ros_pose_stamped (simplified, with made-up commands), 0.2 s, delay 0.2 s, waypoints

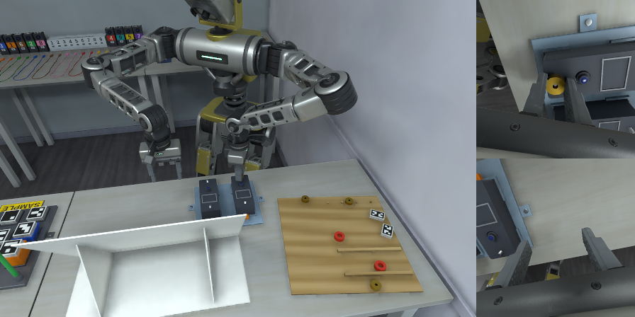R 439 0 132, 0 0 -100, 55 -84 0, 68. L 282 174 74, 0 0 -100, 97 23 0, 23. Base. Camera 975 513 772, -69 -34 -63, -43 90 -2
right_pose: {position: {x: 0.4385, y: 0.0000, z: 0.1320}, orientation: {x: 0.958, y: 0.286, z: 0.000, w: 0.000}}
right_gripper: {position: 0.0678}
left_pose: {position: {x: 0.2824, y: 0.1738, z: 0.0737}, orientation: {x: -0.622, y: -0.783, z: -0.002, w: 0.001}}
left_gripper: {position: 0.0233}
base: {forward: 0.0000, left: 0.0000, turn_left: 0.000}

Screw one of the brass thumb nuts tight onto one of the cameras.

right_pose: {position: {x: 0.4388, y: 0.0010, z: 0.1319}, orientation: {x: 0.957, y: 0.290, z: 0.001, w: 0.000}}
left_pose: {position: {x: 0.2824, y: 0.1738, z: 0.0717}, orientation: {x: -0.620, y: -0.785, z: -0.002, w: 0.001}}
left_gripper: {position: 0.0323}
base: {forward: -0.0002, left: 0.0000, turn_left: 0.000}
